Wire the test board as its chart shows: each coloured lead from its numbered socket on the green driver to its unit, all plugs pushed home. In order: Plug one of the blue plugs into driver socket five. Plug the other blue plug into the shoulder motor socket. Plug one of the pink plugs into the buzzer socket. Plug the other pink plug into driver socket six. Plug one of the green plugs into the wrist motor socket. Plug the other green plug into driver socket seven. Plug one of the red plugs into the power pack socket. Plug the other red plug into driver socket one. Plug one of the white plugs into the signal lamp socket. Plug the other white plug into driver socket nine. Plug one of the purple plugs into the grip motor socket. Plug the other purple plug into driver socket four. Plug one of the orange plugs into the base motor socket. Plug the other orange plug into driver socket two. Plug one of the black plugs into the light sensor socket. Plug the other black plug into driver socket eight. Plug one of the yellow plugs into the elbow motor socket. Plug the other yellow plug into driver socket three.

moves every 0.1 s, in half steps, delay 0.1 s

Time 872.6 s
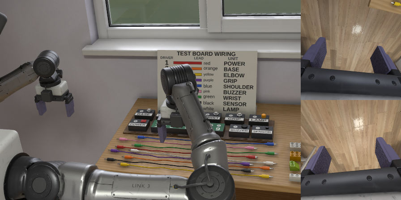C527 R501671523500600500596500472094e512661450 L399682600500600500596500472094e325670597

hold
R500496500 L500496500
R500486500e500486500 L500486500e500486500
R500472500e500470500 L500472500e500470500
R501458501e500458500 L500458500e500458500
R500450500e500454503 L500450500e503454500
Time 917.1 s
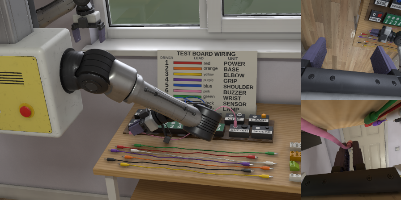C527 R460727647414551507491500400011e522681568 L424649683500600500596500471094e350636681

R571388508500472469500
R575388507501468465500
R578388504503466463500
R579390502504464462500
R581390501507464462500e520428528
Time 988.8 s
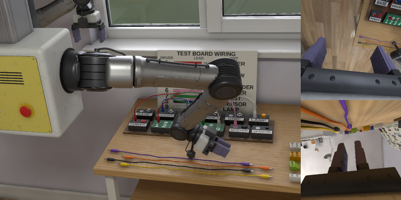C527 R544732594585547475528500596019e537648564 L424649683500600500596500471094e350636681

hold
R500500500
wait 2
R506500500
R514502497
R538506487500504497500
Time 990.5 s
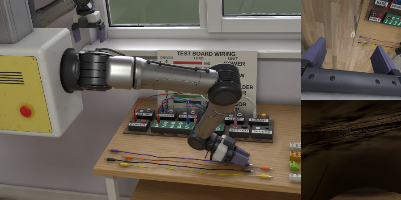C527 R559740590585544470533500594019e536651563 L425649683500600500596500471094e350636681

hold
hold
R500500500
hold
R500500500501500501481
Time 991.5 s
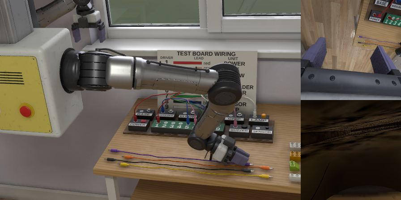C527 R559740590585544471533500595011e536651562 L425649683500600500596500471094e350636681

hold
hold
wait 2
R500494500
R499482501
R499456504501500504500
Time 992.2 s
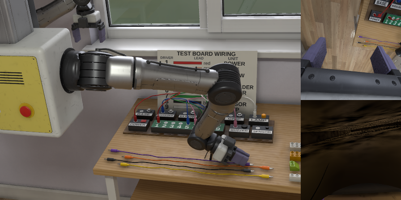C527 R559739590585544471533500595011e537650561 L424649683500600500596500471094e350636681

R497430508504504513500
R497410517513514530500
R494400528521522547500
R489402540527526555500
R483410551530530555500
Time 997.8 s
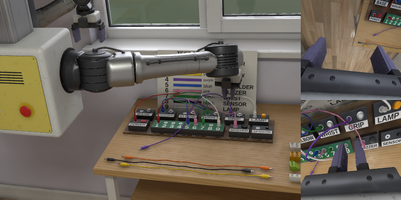C527 R555703654502600508591501459019e538633573 L425649684500600500596500471094e350636681

R436474406455530526500e506482466
R406512421456532527500e503496489
R384532452459532530500
R371542482462530533500
R368544496462530536500
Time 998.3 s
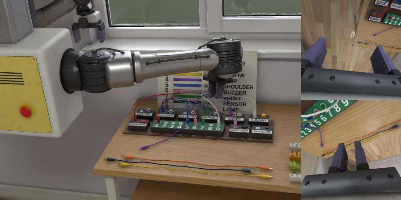C527 R532701636476593473576501435019e538634572 L424649683500600500596500471094e350636681

R368546505465530538500
R370550509468532538500e482542555
R374556510470532538500e479548552
R378560512473530541500
R387568506478528540500
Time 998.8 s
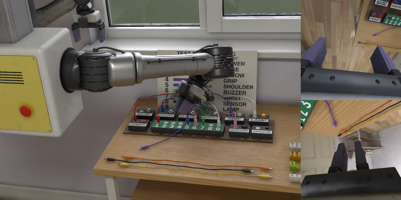C527 R498714638438568460554500416019e533646585 L425649684500600500596500471094e350636681

R397572502482526535500
R421568498487518524500
R443560495496510513500
R470540496
R486522497
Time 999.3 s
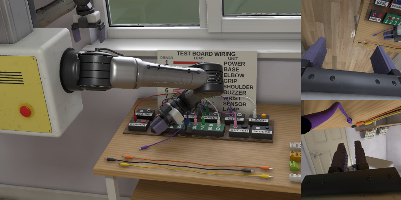C527 R477731637419547464540500409019e527661589 L424649683500600500596500471094e350636681

Re499500507
hold
R500500500
hold
hold
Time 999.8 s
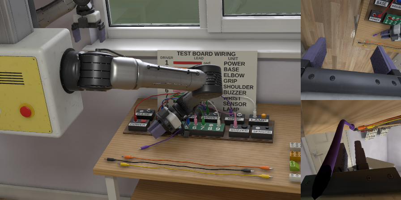C527 R476733637419547465540500408019e527661590 L425649683500600500596500471094e350636681

hold
R494500497
R486504492
R469514480499500501500
R457526472
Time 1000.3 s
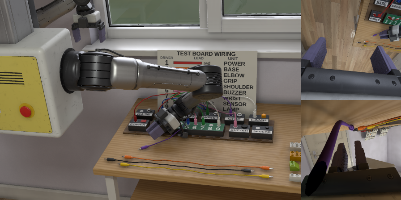C527 R473734635419547465540500408019e527661589 L425649683500600500596500471094e350636681

R465532476
R480532486
R493522496
R497514500
hold
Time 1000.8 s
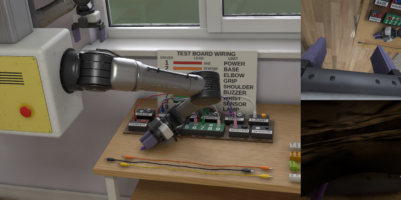C527 R467741631419547465540500408019e525666589 L425649683500600500596500471094e350636681

hold
hold
hold
R500500500500500500481
hold
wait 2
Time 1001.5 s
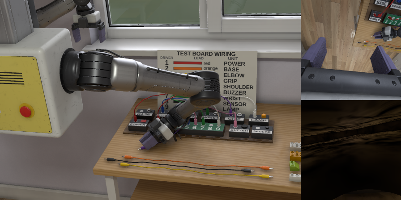C527 R467741631419547465540500408018e525666589 L425649683500600500596500471094e350636681

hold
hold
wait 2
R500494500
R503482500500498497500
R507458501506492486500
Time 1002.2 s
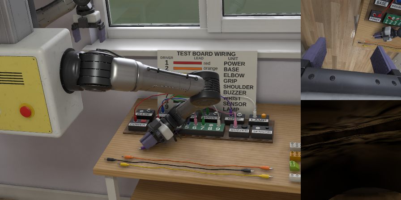C527 R467740631419547464540500408011e525665589 L424649683500600500596500471094e350636681

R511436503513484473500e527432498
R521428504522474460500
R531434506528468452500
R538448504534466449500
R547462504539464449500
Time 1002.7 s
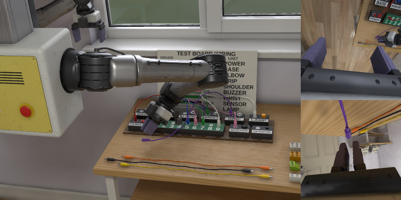C527 R473724632447576462558500419005e532645588 L425649684500600500596500471094e350636681

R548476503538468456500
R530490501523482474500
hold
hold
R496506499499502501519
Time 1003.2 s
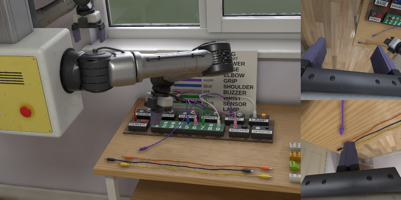C527 R481720633475593474572500431000e534640585 L424649683500600500596500471094e350636681

R489512497494504506500
R476524496482514521500
R467536496468526538500
R463542495462532547500
R463544495465534550500
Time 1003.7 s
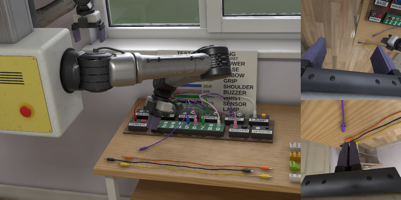C527 R475726632453581464562500421011e531648588 L425649683500600500596500471094e350636681

R465546496468534552500
R469548494473530550500
R477546494485520533500
R484540496
R493526499499502501500
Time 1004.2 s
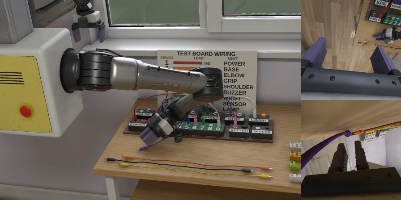C527 R467738630419547464541500409019e526665588 L424649683500600500596500471094e350636681

R497516500
hold
hold
hold
hold
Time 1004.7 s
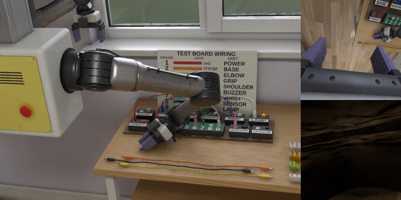C527 R466741630419547464541500409019e525666589 L425649683500600500596500471094e350636681

R501500499500500500481
hold
hold
hold
hold
hold
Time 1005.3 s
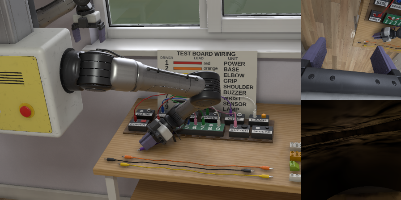C527 R467741630419547464541500409011e525666588 L425649683500600500596500471094e350636681

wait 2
R500494500
R500482500501498499500e507482501
R506456503507492487500
R513434504511484474500
R524428504521476462500
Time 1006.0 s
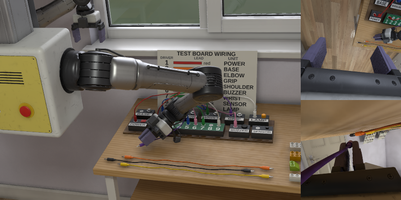C527 R468732630427556462546500411011e528658588 L424649683500600500596500471094e350636681

R533434504529468450500
R541448504535466448500
R548460505538464450500
R554476505542464452500e515446482
R557486508545466455500
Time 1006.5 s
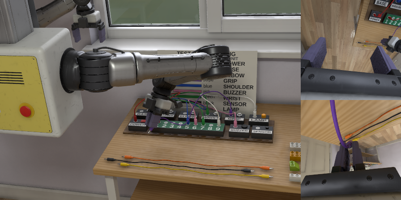C527 R479720632472592473571501430011e534640585 L425649683500600500596500471094e350636681

R558498510548466457500
R555508512551466460500
R552518518555466464500
R551524522555464467500
R547532529556466471500
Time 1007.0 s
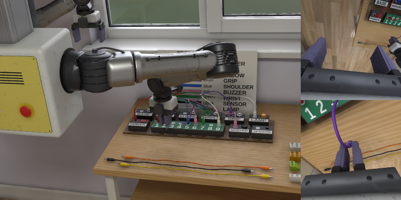C527 R494722636508598518590500457011e537638574 L425649683500600500596500471094e350636681

R544536541556468477500
R541532561537478486500e497518503
R537522579514490494500e492508542
R529510576e489502554
R519504555
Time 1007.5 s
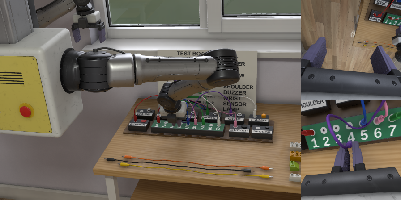C527 R504729653513588545596500472011e536642576 L425649684500600500596500471094e350636681

R511504528
R506504514
R501506507
R500508503
R500510500
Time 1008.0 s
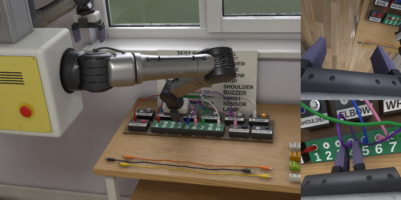C527 R505730657514588545596500472011e535643580 L425649683500600500596500471094e350636681

R500510497
hold
hold
R499502499500500500500
hold
hold
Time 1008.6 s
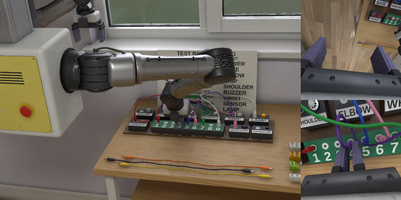C527 R505731657514588546596500472010e535643580 L425649683500600500596500471094e350636681

R500508497
R500514497
R500518497
R499518496
R500520494
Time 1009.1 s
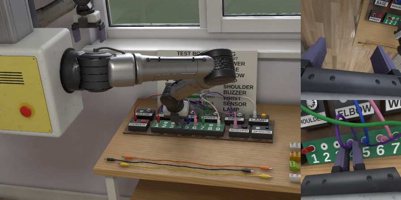C527 R505733657514588546596500472011e535645580 L425649684500600500596500471094e350636681

R499520493
hold
hold
R499508496496500501514
R499502499496500501509
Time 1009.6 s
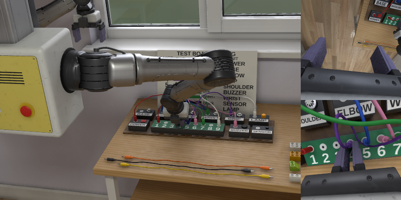C527 R505734657514587547596500472011e535645580 L425649684500600500596500471094e350636681

R499500499
hold
hold
R501498501
R501494499
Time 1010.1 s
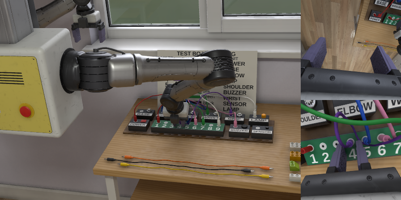C527 R505734657513588546596500472020e535645580 L425649683500600500596500471094e350636681

R497484492
R491464475500502500500
R484446459496506501500e513468467
R479446451479522507500
R474458449463538514500
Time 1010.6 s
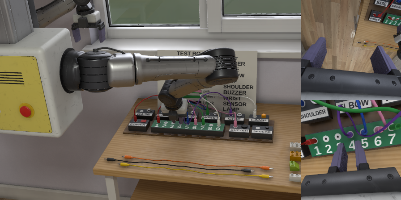C527 R503725650514589542595500468020e537639575 L425649683500600500596500471094e350636681

R469470452458546523500
R467478451456550527500
R467486451459550530500
R466488452463550534500
R464494451465550538500
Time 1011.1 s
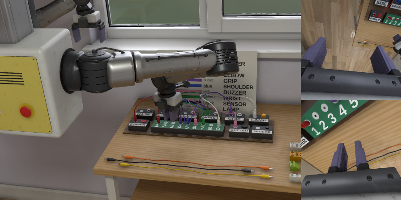C527 R495718637501600502573500431020e537636576 L425649683500600500596500471094e350636681

R462496451468550541500
R460500452473550544500e506504466
R462502453478548545500
R460508455482548547500
R457512458486550548500
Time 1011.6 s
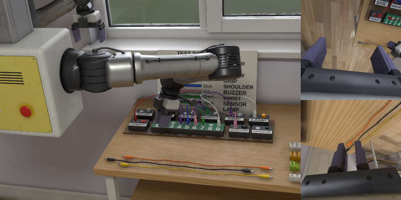C527 R485718624459590486534500406020e538638566 L425649683500600500596500471094e350636681

R457518461492548548500
R457524463496548550500
R456530470500548551500
R459536476504548549500
R463546486507540538500
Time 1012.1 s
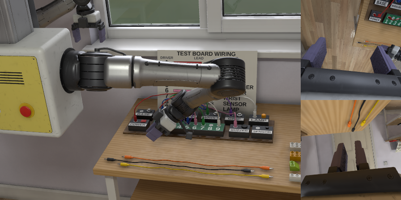C527 R473724615421561509489500401020e538645553 L425649683500600500596500471094e350636681

R467550493507528524500
R476536499504514513500
R486520500
hold
hold
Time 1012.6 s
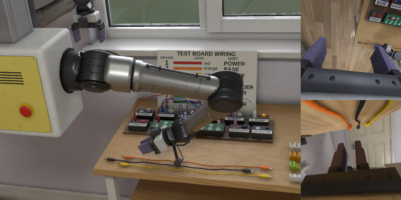C527 R467733613415547525472500404020e536653553 L425649683500600500596500471094e350636681

hold
R493502501e499506499
R480504506e496516501
R453510516e490534513
R432520523e483552523
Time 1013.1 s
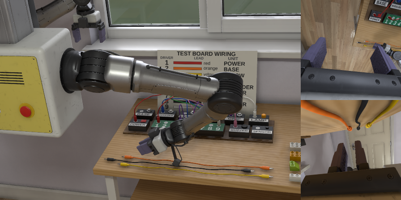C527 R464733614415547525472500404020e535656554 L425649683500600500596500471094e350636681

R438530520e479558521
R460534511
R484526504500500500500
R496516501
R500508500
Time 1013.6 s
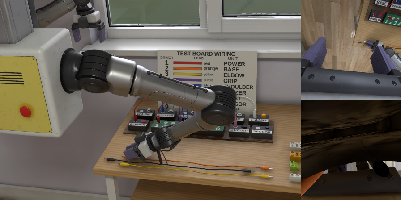C527 R452741618415547525472500404020e531666558 L425649683500600500596500471094e350636681

hold
hold
R500500500500500500481
hold
hold
hold
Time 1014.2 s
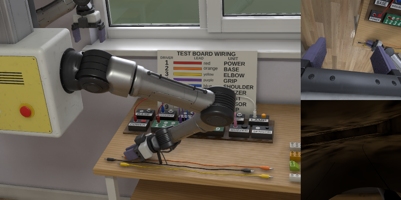C527 R452741618415547525472500404012e531667558 L425649683500600500596500471094e350636681

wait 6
R501500501
hold
hold
hold
R500492500
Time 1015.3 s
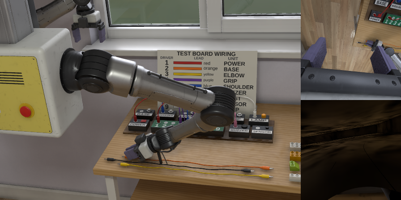C527 R453741618415547525472500404011e531667558 L425649683500600500596500471094e350636681

R500480500499498499500
R501452504499494496500
R501426513499488490500
R502414521496478479500e521434532
R500414528494468469500e514446540
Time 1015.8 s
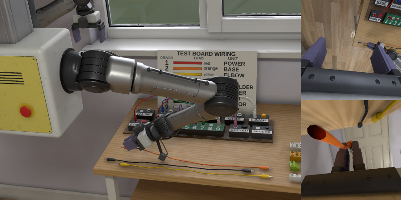C527 R453727620418554516481500402011e535656562 L425649683500600500596500471094e350636681

R502416535496462462500e506456554
R503414554498456453500e498458585
R507416575501450448500
R512432596507448448500
R515454605513446448500
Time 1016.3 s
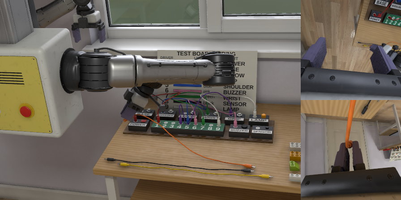C527 R454705637448584488523501403011e533644585 L425649684500600500596500471094e350636681

R515470607517446449500
R515480607522448452500e444458616
R516488606527448453500
R520492605532446456500
R520498602537446460500
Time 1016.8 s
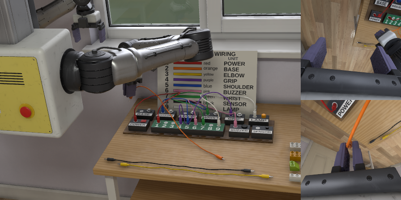C527 R459700665495600496566500425011e520634613 L425649684500600500596500471094e350636681

R520504599539446463500
R523514596542446469500e476496527
R524530589544448473500e486508514
R520566565541454479500e493534504
R511598540532464487500e494556500
